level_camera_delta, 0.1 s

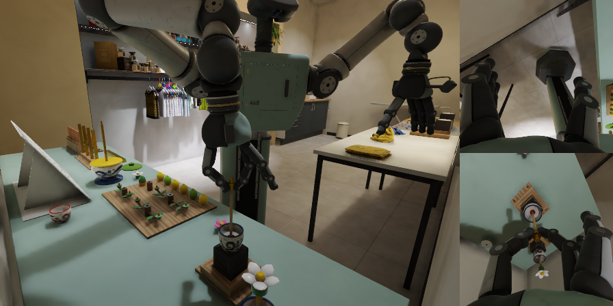R 6 188 438, 11 99 4, 98 -11 14, 3, tips 0 -12 144, 23 78 145, 0 9 146, -23 80 145. L 493 106 661, 0 100 0, -97 0 -25, 126, tips 0 76 145, 23 -74 147, 0 -74 147, -23 -74 147. Base. Camera 412, 0 27 96, 100 -2 0

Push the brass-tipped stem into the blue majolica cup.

R500507500500500500497t500515493i500500500m500479488r500500500 L500500500500500500500 B500500500
